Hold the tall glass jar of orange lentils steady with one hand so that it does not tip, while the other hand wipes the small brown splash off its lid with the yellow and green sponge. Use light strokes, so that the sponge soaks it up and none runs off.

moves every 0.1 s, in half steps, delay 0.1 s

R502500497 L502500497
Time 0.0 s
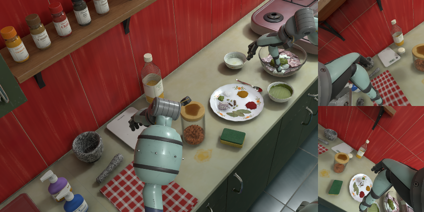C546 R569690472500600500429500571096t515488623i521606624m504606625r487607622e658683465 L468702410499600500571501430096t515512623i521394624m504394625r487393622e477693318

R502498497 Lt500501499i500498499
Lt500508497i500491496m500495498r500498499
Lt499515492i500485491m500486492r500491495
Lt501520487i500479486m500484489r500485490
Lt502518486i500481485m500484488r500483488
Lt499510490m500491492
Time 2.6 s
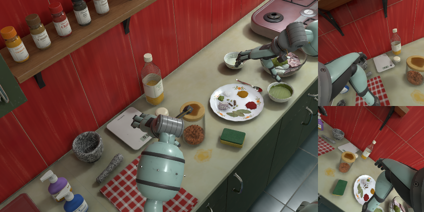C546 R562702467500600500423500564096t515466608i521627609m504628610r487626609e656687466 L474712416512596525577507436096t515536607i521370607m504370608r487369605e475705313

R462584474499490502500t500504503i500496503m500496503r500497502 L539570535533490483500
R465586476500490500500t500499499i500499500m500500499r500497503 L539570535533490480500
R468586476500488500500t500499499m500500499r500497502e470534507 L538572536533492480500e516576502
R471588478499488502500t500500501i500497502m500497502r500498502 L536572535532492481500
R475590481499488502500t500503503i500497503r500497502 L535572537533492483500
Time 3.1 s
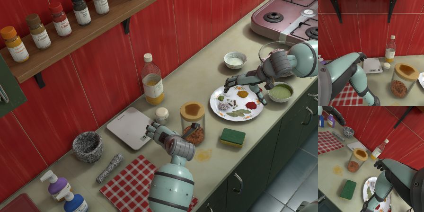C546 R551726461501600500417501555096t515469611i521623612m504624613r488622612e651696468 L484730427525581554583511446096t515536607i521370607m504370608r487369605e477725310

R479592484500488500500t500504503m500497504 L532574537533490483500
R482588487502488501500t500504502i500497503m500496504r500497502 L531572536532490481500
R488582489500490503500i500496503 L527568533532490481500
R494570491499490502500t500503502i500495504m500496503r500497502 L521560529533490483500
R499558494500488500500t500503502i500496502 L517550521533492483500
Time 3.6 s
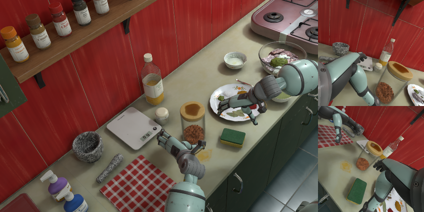C546 R545750458500600500411500546096t515474615i521618617m504618619r488618615e648706469 L492748438531556577589510456096t515536607i521370607m504370608r487369605e487748310

R500540497500490500500t500504502i500497502m500497502r500497502 L512536514528492486500e547560508
R501524498500494500500t500504502i500498501 L508522509520494490500e534540511
R501512498 L505510504512496494500
Rt500499499m500499500
Rt500499499
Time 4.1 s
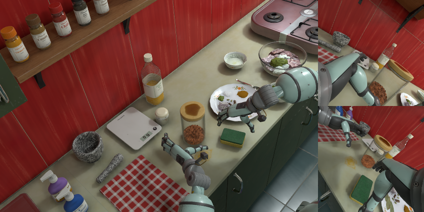C546 R545760457500600500408500540096t515479618i521614620m504614621r488615617e649711469 L494757442531535589593508464096t515536607i521370607m504370608r487369605e498764310

Rt500499500i500499501m500499500
hold
Ri500499500
Rt500502501i500500499
R504496495500498500500i500501499 L505496496
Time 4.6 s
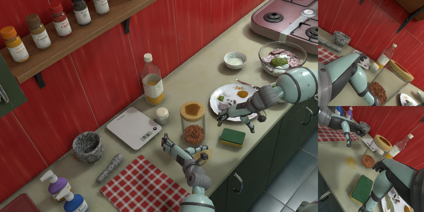C546 R545760457500600500408500540096t515478618i521613621m504614621r488615617e649711469 L494756442531534589593509464096t515536607i521370607m504370608r487369605e498764310

hold
hold
hold
R496510502i500499501r500499501
R490522507t500502501m500499501r500498501
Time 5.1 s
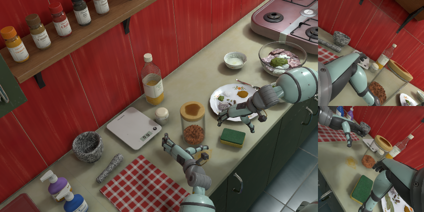C546 R545760457500600500408500539096t515480619i521614619m504613621r488615617e649711469 L495756442531534589593509464096t515536607i521370607m504370608r487369605e498764310

R488540509t500503501m500499500
R490552507t500506502i500498501m500498501r500498501e473520499
R494554505t501500500m501500500
R496550502500502503500t500503501i500496501m500499500
R500542500t500498500i500498501m500500501r500499501
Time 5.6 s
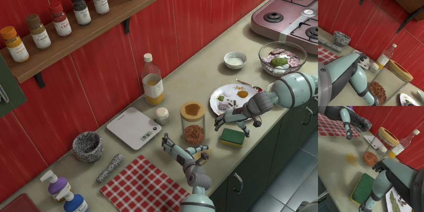C546 R542771460500600500408500539096t515484620i521612621m504612622r488612619e646715468 L495756442531534589593509464096t515536607i521370607m504370608r487369605e499764310

R501532498500500500500t500499500m499500500r500498501
R501522498t500502501i500499501m500499501r500495503
R501512498t500502501m500497501r500497501
R502504497t500504503i500496503m500495503r500495502
Rt500503502
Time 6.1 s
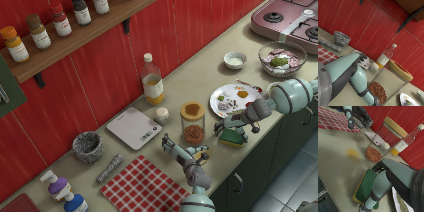C546 R542779460500600500408500539096t515485621i521609622m504611623r488608621e646719468 L495756442531534589593509464096t515536607i521370607m504370608r487369605e499764310

Rt500504502i500496502m500496502
Ri500499501m500499500r500497500
Rt500506502i500498501m500499500r500497500
Rt500503501i500499500m500497500r499498500
Rt500504501i500496501m500496500r499497500
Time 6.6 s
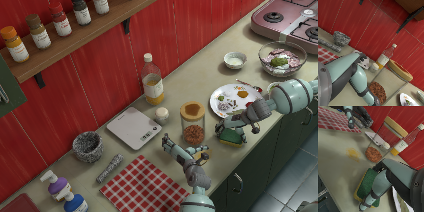C546 R542779460500600500408500539096t515489623i521605624m504606625r488603622e646719468 L495756442531534589593509464096t515536607i521370607m504370608r487369605e499764310

Rt500504501i500496501m500494501
Ri501500500m500499500r500497500
Rt500507502i501500500m500498500r500496500
Rt500507502
hold
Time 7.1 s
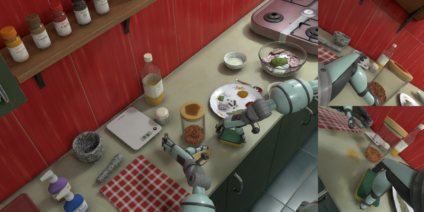C546 R542779460500600500408500539094t515492624i521599626m504602625r487599622e646719468 L495756442531534589593509464096t515536607i521370607m504370608r487369605e499764310

hold
hold
R501492498
R501482498
R501464498
